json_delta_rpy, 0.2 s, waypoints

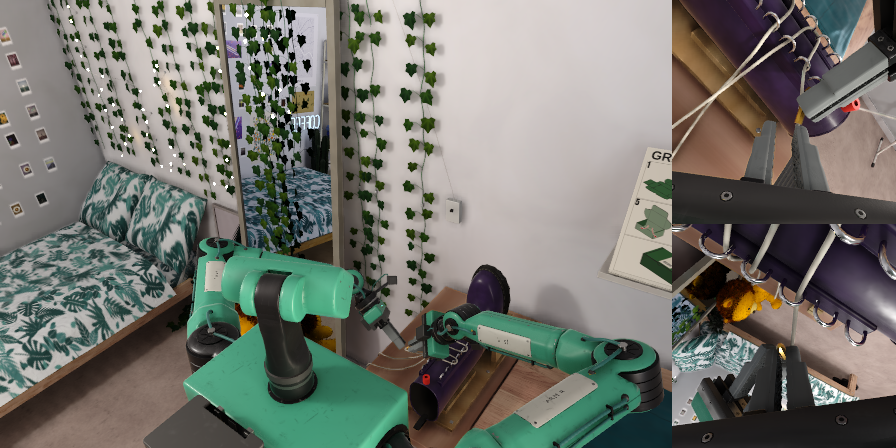R 528 77 925, 1 67 -75, -75 -49 -45, 6. L 528 120 914, 0 -74 -68, -75 -45 49, 16. Base. Camera -308 -469 1903, 63 58 -51, 63 -77 -10

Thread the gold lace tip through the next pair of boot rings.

{"right": {"position": {"x": -0.2, "y": -0.1, "z": -0.2}, "rotation": {"roll": -3.1, "pitch": 17.6, "yaw": -20.4}, "grip": 0.00}, "left": {"position": {"x": -0.1, "y": 0.0, "z": -0.4}, "rotation": {"roll": 3.0, "pitch": -19.3, "yaw": -18.7}}, "base": {"forward": 0.1, "left": 0.1, "turn_left": 0.0}}
